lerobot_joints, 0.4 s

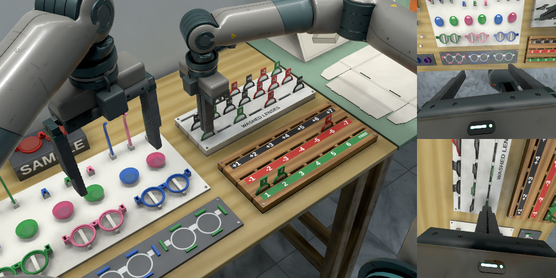R joints 89 19 -88 83 -91 91 -19, 666 -57 38, 0 0 -100, -99 11 0, 2. L joints 115 48 -87 111 114 -103 67, 511 248 263, 0 0 -100, 0 -100 0, 128. Torso joints 603. Base. Camera 49 437 771, 56 -45 -70, -66 -75 -5
{"right_j1.pos": 89.3, "right_j2.pos": 18.7, "right_j3.pos": -88.4, "right_j4.pos": 83.0, "right_j5.pos": -91.0, "right_j6.pos": 91.4, "right_j7.pos": -19.1, "right_grip.pos": 2, "left_j1.pos": 115.5, "left_j2.pos": 47.6, "left_j3.pos": -87.1, "left_j4.pos": 111.3, "left_j5.pos": 114.3, "left_j6.pos": -103.5, "left_j7.pos": 67.1, "left_grip.pos": 100, "t1.pos": 603.5, "forward.pos": 0.0, "left.pos": 0.0, "turn_left.pos": 0.0}

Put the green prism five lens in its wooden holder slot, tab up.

{"right_j1.pos": 90.6, "right_j2.pos": 18.8, "right_j3.pos": -87.7, "right_j4.pos": 83.2, "right_j5.pos": -89.9, "right_j6.pos": 92.6, "right_j7.pos": -19.1, "right_grip.pos": 0, "left_j1.pos": 115.5, "left_j2.pos": 47.6, "left_j3.pos": -87.1, "left_j4.pos": 111.3, "left_j5.pos": 114.3, "left_j6.pos": -103.5, "left_j7.pos": 67.1, "left_grip.pos": 100, "t1.pos": 603.6, "forward.pos": -0.2, "left.pos": 0.0, "turn_left.pos": 0.0}
